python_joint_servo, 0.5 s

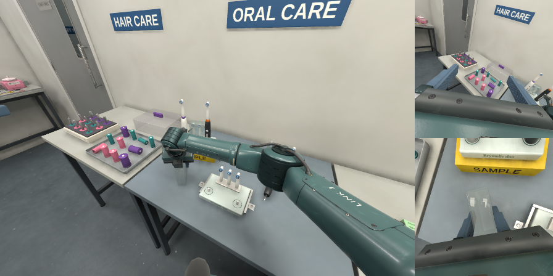R joints 76 -6 -85 58 -126 77 66, 582 82 67, 40 1 -92, 1 -100 0, 38. L joints 6 49 48 133 -125 79 15, 413 464 392, 97 11 -19, 12 -99 4, 110. Torso joints 375. Base. Head -3 34. Camera 118 -5 521, 82 -4 -57, -5 -100 0
right.servo_j([1.321, -0.098, -1.488, 1.011, -2.207, 1.344, 1.144])
right.gripper.move(0.038)
left.servo_j([0.108, 0.858, 0.838, 2.329, -2.181, 1.382, 0.261])
left.gripper.move(0.110)
torso.move(0.375)
base.move(0.000, 0.000, 0.000)
head.move(-0.052, 0.601)

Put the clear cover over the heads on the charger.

right.servo_j([1.359, -0.063, -1.462, 1.073, -2.170, 1.389, 1.119])
right.gripper.move(0.035)
left.servo_j([0.108, 0.859, 0.837, 2.331, -2.182, 1.383, 0.262])
